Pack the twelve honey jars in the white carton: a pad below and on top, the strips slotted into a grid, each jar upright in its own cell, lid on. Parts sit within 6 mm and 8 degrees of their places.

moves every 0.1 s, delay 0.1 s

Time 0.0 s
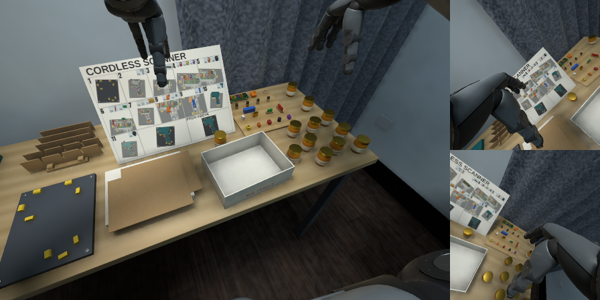C548 R555547360500600500477500597096t517487622i529606624m506607625r482607621e617545281 L468545349500600500523500403096t517513622i529394623m506393625r482393621e400526282

hold
R500497500 L500497500
R500491500e500491500 L500491500e500491500
R500483500e500483500 L500483499e500483500
R500477499e500478500 L500476499e500478500
R500474499e499476501 L500474499e501477500
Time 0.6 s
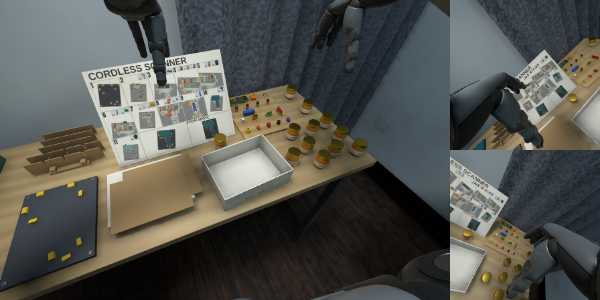C548 R555546360500600500477500597096t517487622i529606624m506607625r482607621e617544281 L468544349501600500523500403096t517513622i529394623m506393625r482393621e400526282

R500476500e499477501 L500477500e501478500
R500480500e500480500 L500480500e500480500
R500481500e500481500 L500481500e500481500
R500482500e500482500 L500482500e500482500
R500485500e501484500 L500485500e499483500
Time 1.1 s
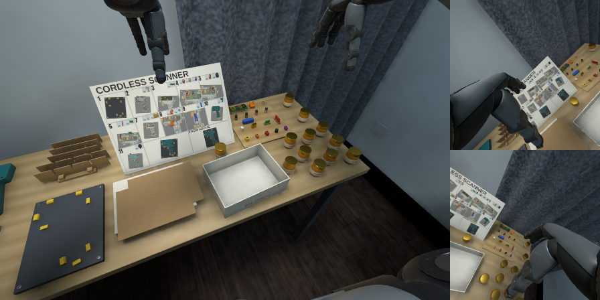C548 R555545360500600500477500597096t517487622i529606624m506607625r482607621e617544281 L468543349501600500523500403096t517513622i529394623m506393625r482393621e400525282

R500491500e501489499 L500491500e498487500
L500498500
hold
hold
hold
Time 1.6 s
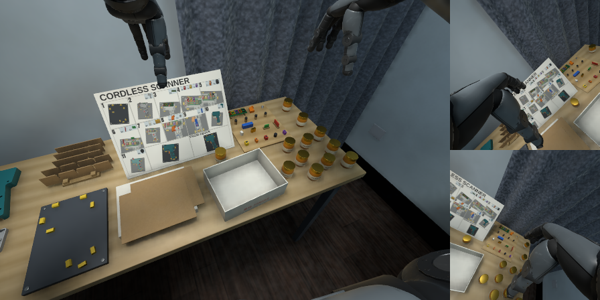C548 R555547360500600500477500597096t517487622i529606623m506607625r482607621e617545281 L468546349500600500523500403096t517513622i529394623m506393625r482393621e399526282

hold
B495500494
B484500480
R501499497 B471501461
R504497493 L504497494 B460502445
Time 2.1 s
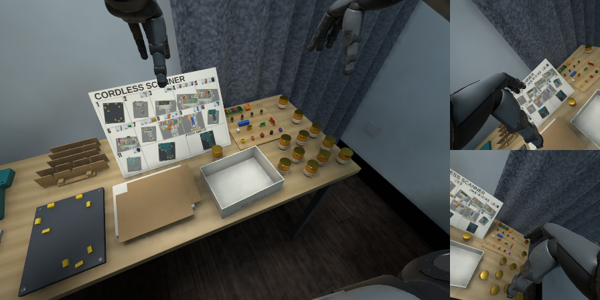C549 R556547359501600499477501597096t517487622i529606623m506607625r482607621e618545279 L468546349501600500523499403096t517513622i529394623m506393625r482393621e401526280

R506497492 L506496493 B454503436
L504497495 B451503435
B454503440
B461502451
B473501466
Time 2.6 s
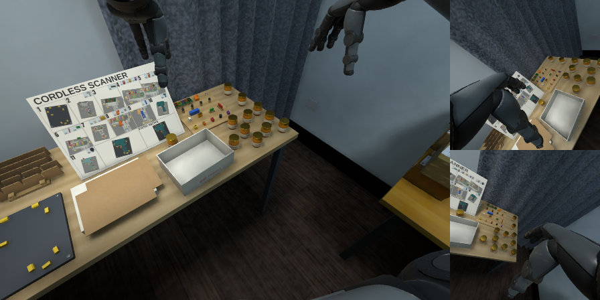C548 R556547360500600500477500597096t517487622i529606623m506607625r482607621e616546282 L468545349500600501523501403096t517513622i529394623m506393625r482393621e399526283

R496501504 B486501484
R496502505 L496502504
L496502505
hold
hold
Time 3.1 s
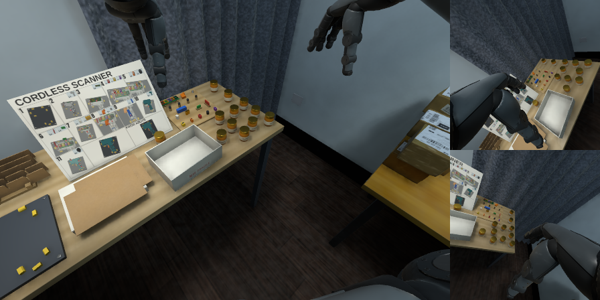C548 R555547359500600499477501597096t517487622i529606623m506607625r482607621e617545280 L468546349501600500523500403096t517513622i529394623m506393625r482393621e400526281

hold
hold
hold
hold
hold
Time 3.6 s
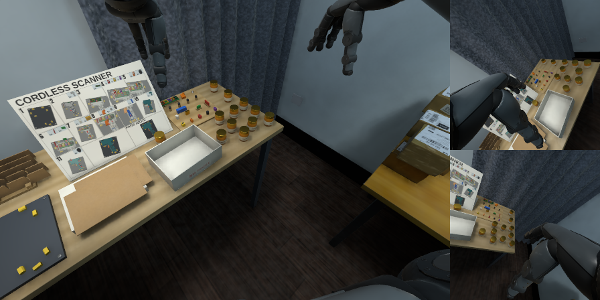C548 R555547360500600500477500597096t517487622i529606623m506607625r482607621e617545281 L468546349501600500523500403096t517513622i529394623m506393625r482393621e400526282

hold
hold
Rr501490501
Rr504458495
Rr505437468
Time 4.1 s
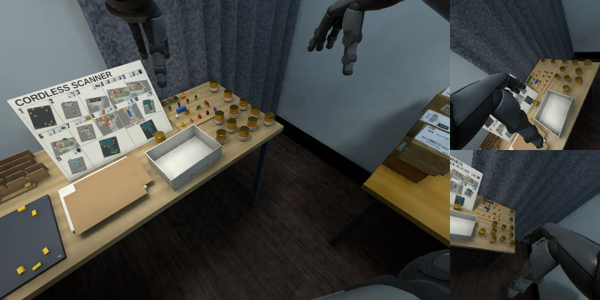C548 R555547360500600500477500597096t517487622i529606623m506607625r484591622e617545281 L468546349500600500523500403096t517513622i529394623m506393625r482393621e399526282

Rr504449449
Rr501477454
hold
Rr500500492
hold
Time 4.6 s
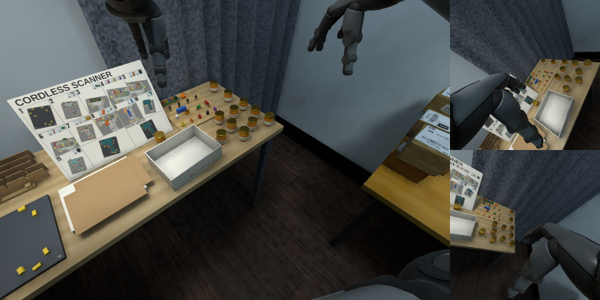C548 R555547360500600500477500597096t517487622i529606623m506607625r487540568e617545281 L468546349500600500523500403096t517513622i529394623m506393625r482393621e399526282

R496502499t500506502i499494501m500494500
R489504497501499500500t500511502i499489501m500488500
R478509493503498501500t500512501i499489501m500488500
R466516490505497501500t500511500i499488500m500488500
R459521488506496501500t500510500i499488500m500488500
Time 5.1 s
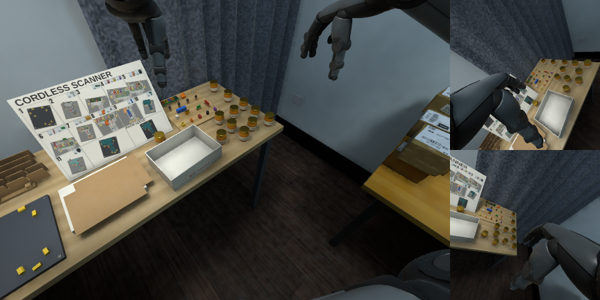C548 R546551357499600504475496597076t517500624i528592625m506593625r487540567e617546282 L468546349500600500523500403096t517513622i529394623m506393625r482393621e399526282

R455522488506496502500t500512500i499489500m500488500
R454524487506496503500t500513500i499489500m500488500
R454525487506495503500t500511500i499488500m500488500
R463521489505496502500t500510500i499494500m500493500e490517519
R475514493503497501500t500503500i499495500m500495500e486530521
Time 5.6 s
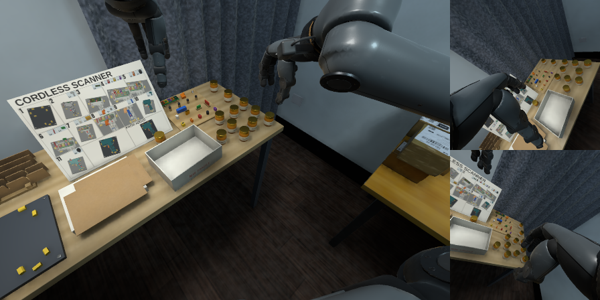C548 R522563351495599515468484593041t517517624i526575625m506575625r487540567e613552289 L468546349500600500523500403096t517513622i529394623m506393625r482393621e400526282

R482510496502498501500t500502500m500497500e474558527
R485509496502498501500t500499500i500499500m500499500e459575528
R486510496t500507499i500496499m500497499r500500499e452573521
R486509496501499500500t500503500i500499500m500499500e455556512
R480512494502498500500t500505499i500497499m500497499e456546505
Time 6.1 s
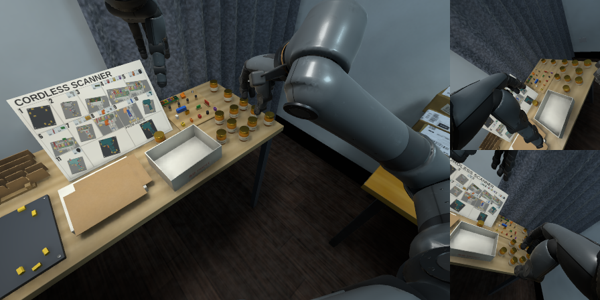C548 R514568348492598518465481592032t517522623i526571624m506572624r487540566e593585301 L468546349500600500523500403096t517513622i529394623m506393625r482393621e400526282

R468519490504497500500t500499500i500501500m500500501e454545499
R459525487506496501500m500501500r500500501e464534495
R456527486506496502500
R456527487506496503500
R457527487506496503500
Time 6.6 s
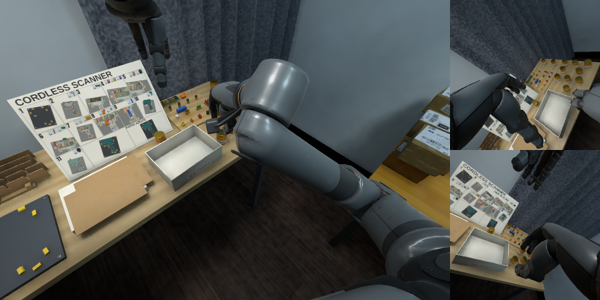C548 R493581343488596527460471587034t517522623i526572624m506572624r487540567e577600299 L468546349500600500523500403096t517513622i529394623m506393625r482393621e400526282

R457528487506495503500
R456529487506495503500
R456529487506495503500
R457529487506495503500
R458529487505496504500e483508497
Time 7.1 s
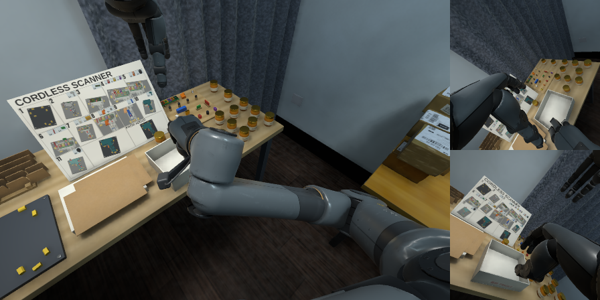C548 R468596336481591536455459579034t517522623i526572624m506572624r487540567e568605298 L468546349500600500523500403096t517513622i529394623m506393625r482393621e400526282

R458529488505496504500
R458530488505495504500
R458530488505495504500
R459530488505495504500e479506496
R459530488505495504500e478505496
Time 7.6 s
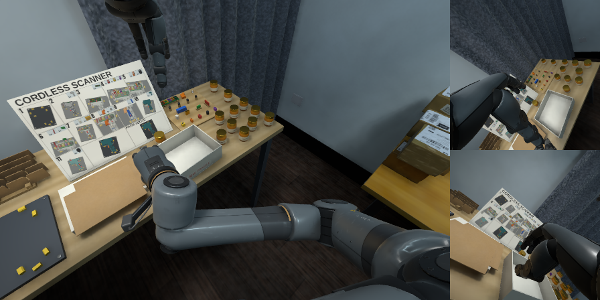C548 R447610330472586542453450572034t517522623i526572624m506572624r487540567e559609296 L468546349500600500523500403096t517513622i529394623m506393625r482393621e400526282

R459530488505495504500e476505495
R459531488505496504500e474504495
R460531489505496504500e473499499
R463530491505496504500e474497499
R468526493504496504500
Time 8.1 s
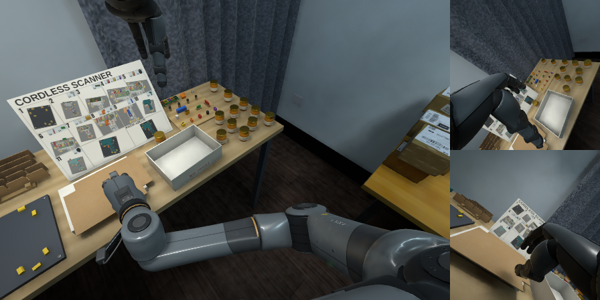C548 R422629323462579549451439562034t517522623i526572624m506572624r487540567e542610294 L468545349500600500523500403096t517513622i529394623m506393625r482393621e400526282

R478519495502497503500
R488511497501498502500
R496504500
R499500501
hold
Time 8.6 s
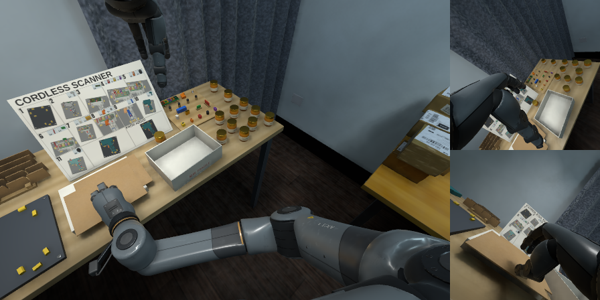C548 R415634322458576549451436558034t517521623i526572624m506572624r487540567e537611292 L468546349500600500523500403096t517513622i529394623m506393625r482393621e400526282

hold
R500505498500501500500
R500510496
R500514495
R500516496
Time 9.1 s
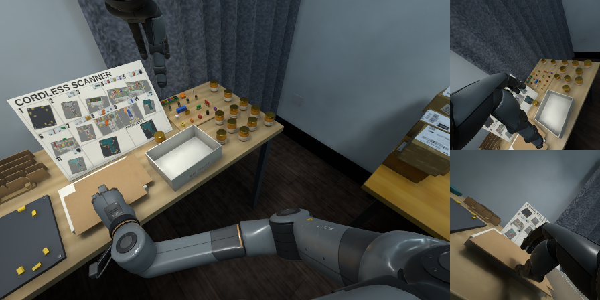C548 R414638320459576550451436559034t517522623i526572624m506572624r487540567e536612290 L468546349501600500523500403096t517513622i529394623m506393625r482393621e400526282

R499514499
R498511502
R495506505
R494502508
R495501508
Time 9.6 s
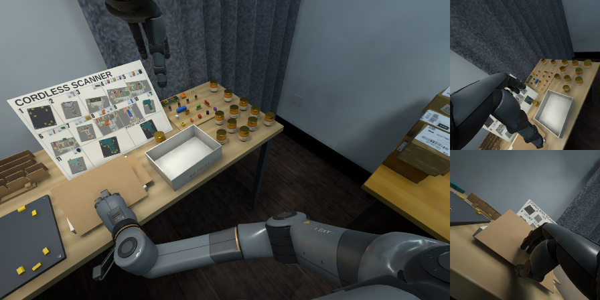C548 R412643322459577550451436559034t517521623i526572624m506572624r487540567e534611289 L468546349500600500523500403096t517513622i529394623m506393625r482393621e400526282

R496501505
R497500503
hold
hold
hold
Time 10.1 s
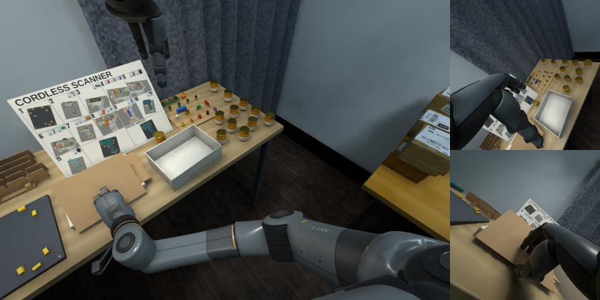C548 R411643324459577549451436559034t517521623i526572624m506572624r487540567e532611290 L468546349501600500523500403096t517513622i529394623m506393625r482393621e400526282

Ri500498500m500498500
R500499500i500496500m500496500e500498503
Ri500496500m500496500
Ri500496500m500496500
Ri500496500m500496500
Ri500496500m500496500
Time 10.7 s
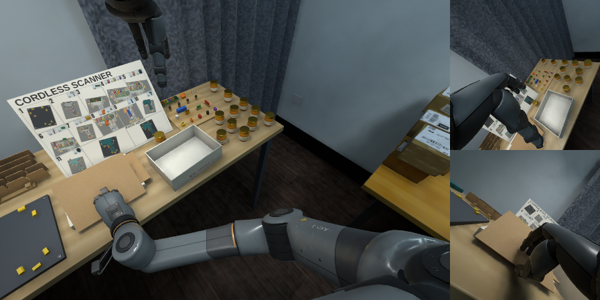C548 R411643324459577550451436559029t517521623i525566624m506567624r487540567e532610290 L468546349501600500523500403096t517513622i529394623m506393625r482393621e400526282

R500497500i500496500m500496500
R500494500501500501500i500496500m500496500
R500490501502500502500i500496500m500496500
R499487501503500502500i500496500m500496500
R498485502504500503500i500495500m500496500
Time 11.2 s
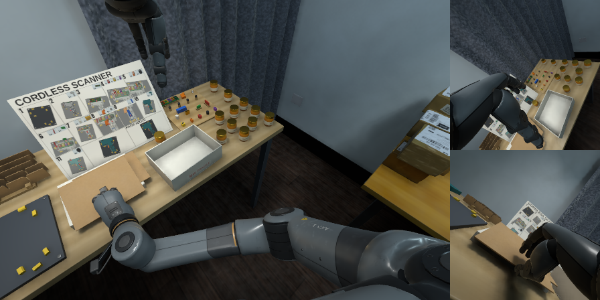C548 R411639324457574551453433557022t517521623i525560625m506560624r487540567e533610291 L468545349501600500523500403096t517513622i529394623m506393625r482393621e400526282

R498483503505500504500i500495500m500495500
R498480504505500504500i500495500m500495500
R497477505505500504500i500495500m500495500
R496473506504500503500i500495500m500495500e497493508
R496470507503500502500t500507499i500498499m500499499r500500499e498492510
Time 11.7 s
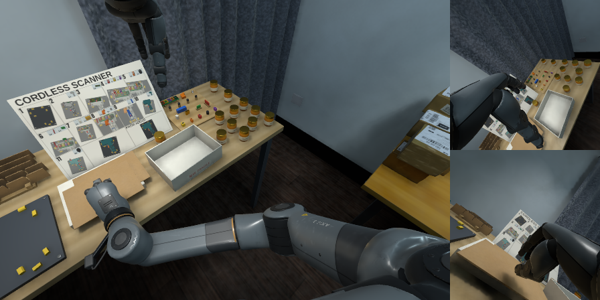C548 R409627327453567558458425551015t517521623i524553625m506553625r487540567e532608294 L468546349501600500523500403096t517513622i529394623m506393625r482393621e400526282

R503467509503499502500t501514498i500496498m500497498r500500497e505493511
R512468513503499502500t500506500i500499500m500499500r500500499e515494513
R525473518503498501500t500504501i500500501m500499501r500500501e528494516
R536480522503497501500t499502501e540494516
R543486524504496501500t500504500e547492514
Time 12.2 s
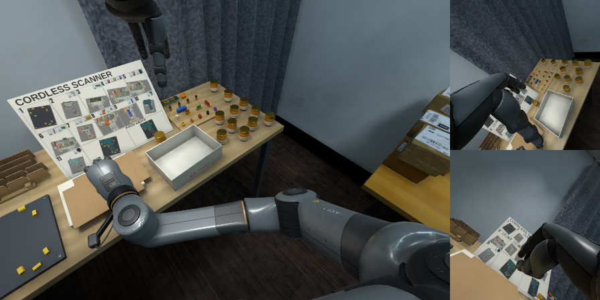C548 R419611335449562560458422545004t517531623i524551625m506551624r487540567e544604301 L468545349501600501523500403096t517513622i529394623m506393625r482393621e400526282

R545489525504496501500t500506500e550489511
R545491526504497501500t500505500e549487508
R545492527504497501500t500505500e548486505
R546494527503497501500t500505500e547484501
R546495527503497501500t500505500e545483497
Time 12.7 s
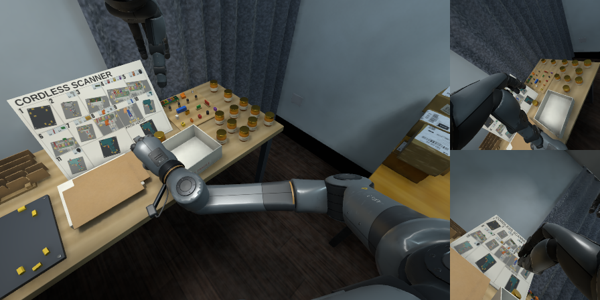C548 R444606349444556561457418536000t517538624i524551625m506551624r487540567e571597305 L468546349501600500523500403096t517513622i529394623m506393625r482393621e400526282

R546495527504496501500e542482494
R545495526504496501500t501506498i500496499m500497499r500500499e539482492
R544497525503497501500t501506498r500500497e535481492
R540499524502497500500t500503499i500497499m500498500
R530500518502498500500m500499500r500500497
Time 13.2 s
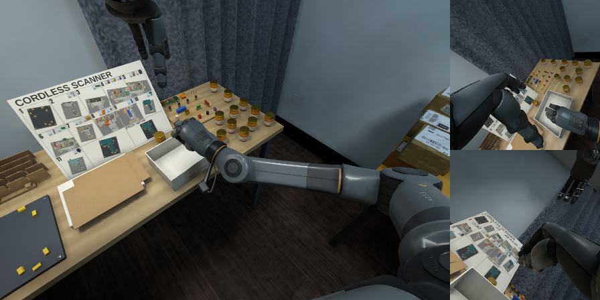C548 R468604363439551561455415528000t517540623i524552625m506550624r487540564e591587301 L468546349501600500523500403096t517513622i529394623m506393625r482393621e399526282

R519500511501499501500r500500497
R508500505r500501498
R501500502
hold
hold
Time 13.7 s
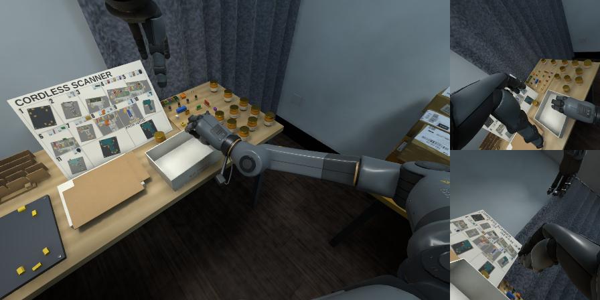C548 R473604366438550560456414526000t517540624i524552625m506550625r487541562e594583301 L468546349501600500523500403096t517513622i529394623m506393625r482393621e400526282

hold
hold
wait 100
R495500496i500498499m500500499
R488501491499501499500t500498500i500504500m500505500r500500501
R477503484497502498500t500489500i501511501m500512501r500499503e486517500
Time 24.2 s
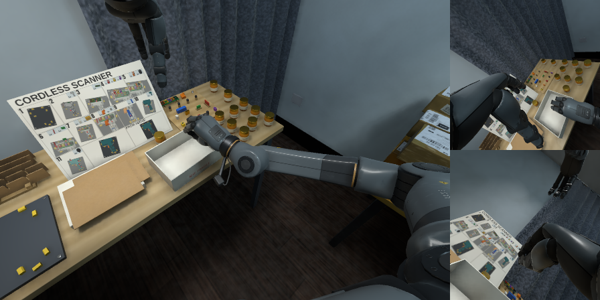C548 R470604364439551560455415527000t517540624i524552625m506551624r487541562e593586300 L468546349500600500523500403096t517513622i529394623m506393625r482393621e399526282

R467506478496502497500t500482500i502518500m500520500r500499505e478519503
R461509475496503497500i501514500e471519506
R459511473495504497500i501510499m500511500e467518508
R459513473495504496500e464517507
R460514474495504496500e461516505
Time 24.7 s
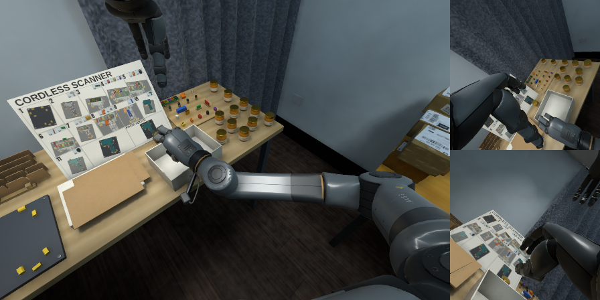C548 R450610351446560558453420538032t517522624i526571625m506572625r487540567e577596304 L468545349500600500523500403096t517513622i529394623m506393625r482393621e400526282

R461515474495503497500e460516501
R461517473495503497500e459516498
R461518474495504497500e457515495
R462519475495504497500e456514492
R462520475494503498500e457512489
